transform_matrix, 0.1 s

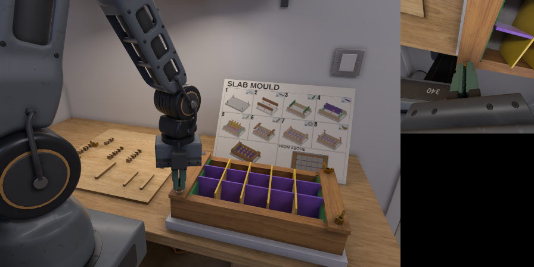R 311 -122 125, 0 0 -100, 39 -92 0, 3. Base. Camera -173 -314 463, 88 26 -39, 29 -96 1
matrix: 0.919 0.394 0.000 0.311 0.394 -0.919 0.002 -0.122 0.001 -0.002 -1.000 0.125; gripper: 0.003
base: 0.000 0.000 0.000

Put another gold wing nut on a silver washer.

matrix: 0.920 0.393 0.002 0.312 0.393 -0.920 0.001 -0.123 0.002 0.000 -1.000 0.127; gripper: 0.042
